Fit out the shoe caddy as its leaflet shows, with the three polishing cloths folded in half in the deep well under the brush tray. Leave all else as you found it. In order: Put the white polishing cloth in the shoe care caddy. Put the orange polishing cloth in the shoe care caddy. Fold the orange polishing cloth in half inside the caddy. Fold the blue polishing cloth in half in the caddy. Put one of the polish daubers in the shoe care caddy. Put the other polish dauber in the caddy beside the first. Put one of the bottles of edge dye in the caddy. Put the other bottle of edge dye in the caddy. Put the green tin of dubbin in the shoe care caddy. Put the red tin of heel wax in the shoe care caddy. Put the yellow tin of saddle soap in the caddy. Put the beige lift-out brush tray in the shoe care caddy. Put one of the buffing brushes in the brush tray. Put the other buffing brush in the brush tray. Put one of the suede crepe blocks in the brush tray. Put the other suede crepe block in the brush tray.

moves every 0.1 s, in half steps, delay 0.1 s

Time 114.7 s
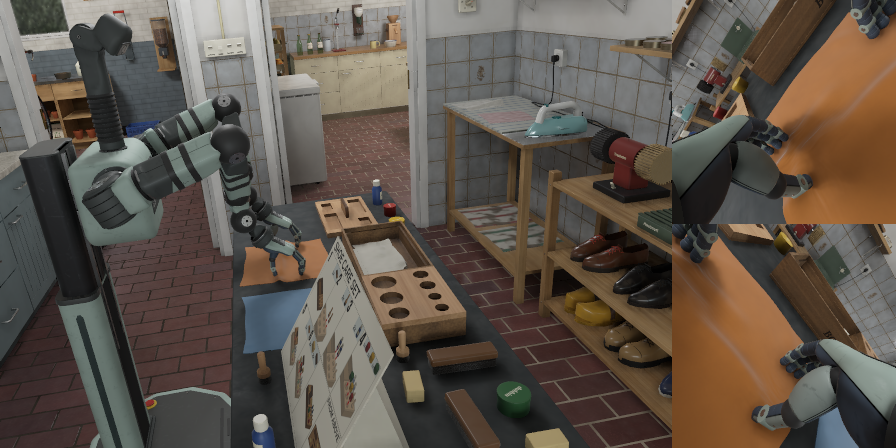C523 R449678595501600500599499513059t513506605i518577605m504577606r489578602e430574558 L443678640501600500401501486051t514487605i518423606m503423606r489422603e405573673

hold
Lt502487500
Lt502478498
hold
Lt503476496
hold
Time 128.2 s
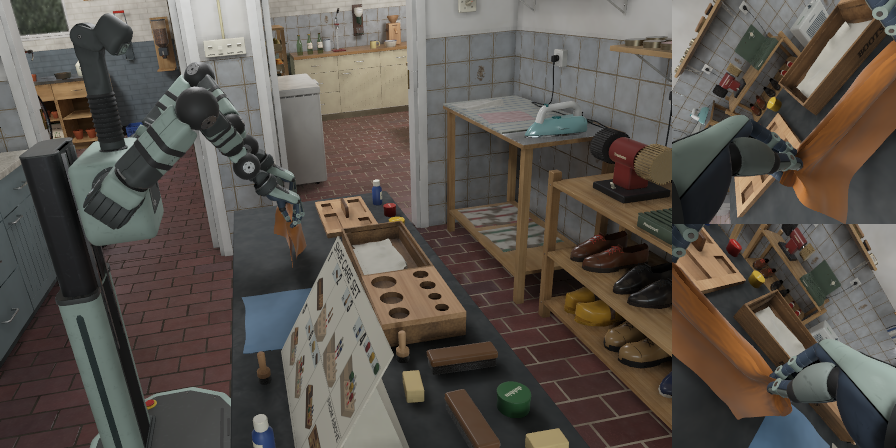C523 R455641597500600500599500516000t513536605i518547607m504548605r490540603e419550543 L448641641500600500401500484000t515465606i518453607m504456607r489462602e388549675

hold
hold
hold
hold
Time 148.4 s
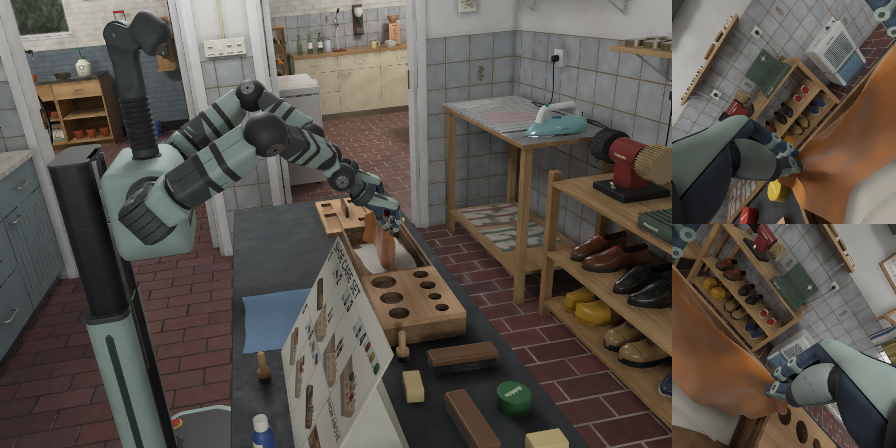C523 R522642576513599502598487516000t513532606i519543606m505543606r489538602e456562523 L515642620514599502402514484000t513467606i519456606m505457606r489461603e431561643

hold
hold
hold
R501496499500500497500 L500498500
R504496499 L504496502500500497500
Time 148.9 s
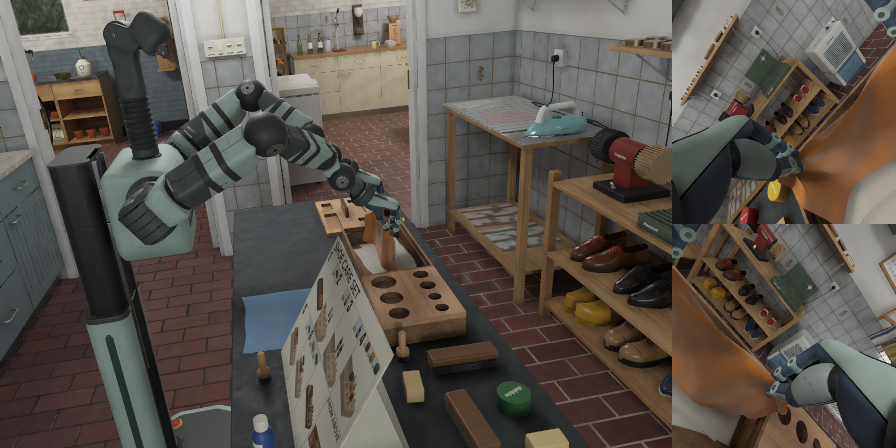C523 R522642576513599502598487516000t513532606i519543606m505543606r489538602e456562523 L515642620514599502402514484000t513467606i519456606m505457606r489461603e431561643

R510492502502500496500 L510492502502500496500e506510503
R514490503502500493500 L515490505502500493500
R520490506500500492500 L520488506500500492500
R522488506502500490500 L522488506502500490500
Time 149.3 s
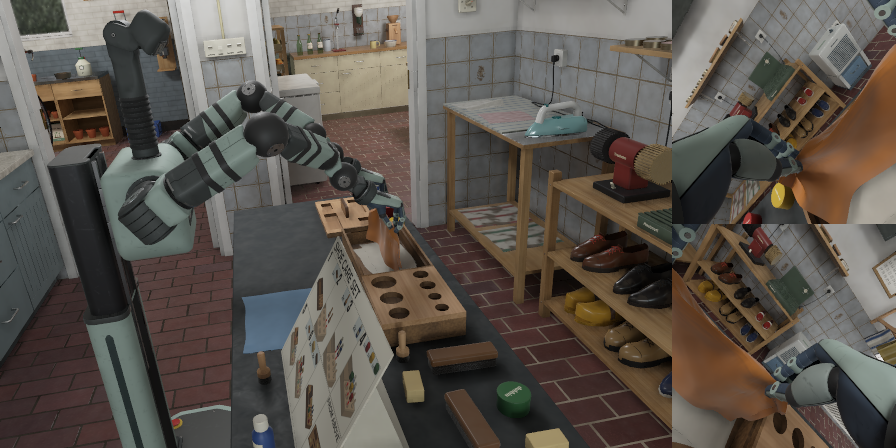C523 R525641577518598503597482516000t513532606i519543606m505543606r489538602e456562523 L518641621518598503403518484000t513467606i519456606m505457606r489461603e431562643

R525490506502500490500 L527488505502500490500
R527492505502500487500 L527492505502500490500
R528494504502500487500 L527496505502500487500
R527496502502500487500 L527496502502500487500
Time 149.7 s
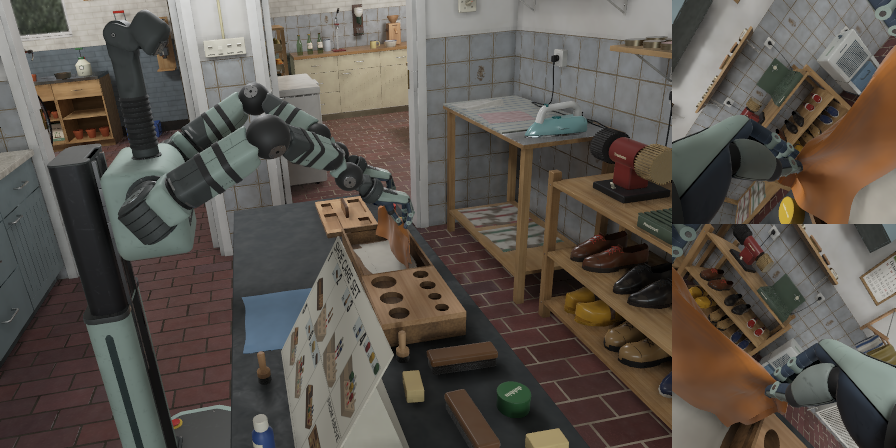C523 R532639578526597504595474516000t513532606i519543606m505543606r489538602e457564526 L525639623525597504404525485000t513467606i519456606m505457606r489461603e433563643

R524498502503500489500 L524496502502500487500
R518500502502500490500 L518498502502500490500
R513498502 L511500503502500493500
R506498500500500497500 L506498500
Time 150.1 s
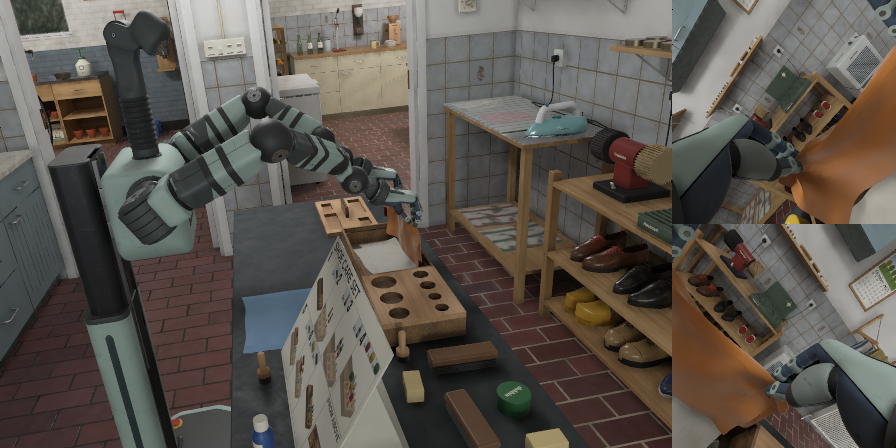C523 R537639579532595505593467515000t513532606i519543606m505543606r489538602e458566527 L530639624532595505407532485000t513467606i519456606m505457606r489461603e435566642

R501498499500500497500 L503498500500500497500
L499498499
hold
R497498500
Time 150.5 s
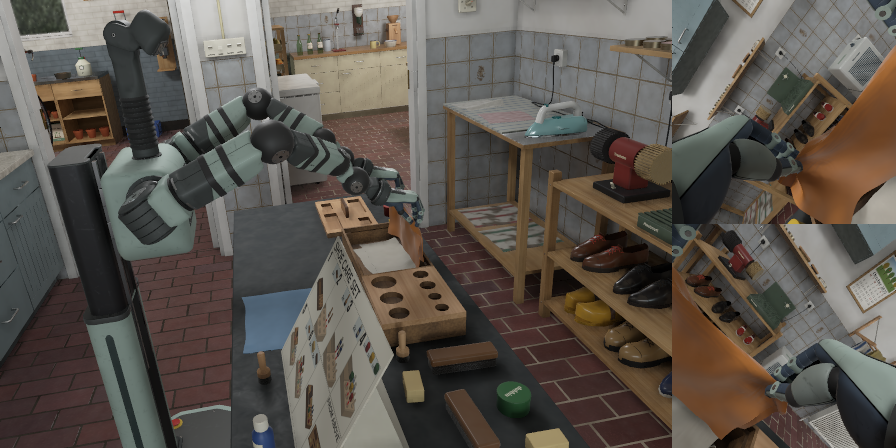C523 R538639579534594505593466515000t513532606i519543606m505543606r489538602e458567528 L531639624534594505407534485000t513467606i519456606m505457606r489461603e435567641

hold
hold
hold
hold
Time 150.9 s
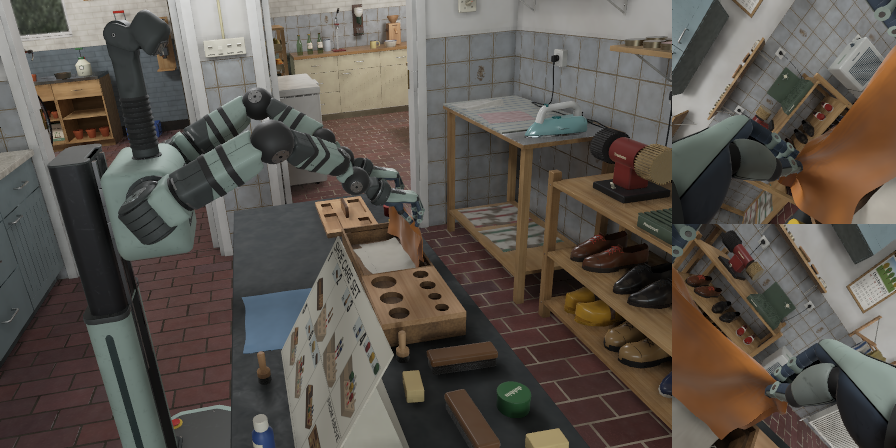C523 R538639579534594505593466515000t513532606i519543606m505543606r489538602e458567528 L531639624534594505407534485000t513467606i519456606m505457606r489461603e435567641

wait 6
R496500498 L494500500
R490502498 L490502498
R483504497 L486502497
R480504497 L480506497
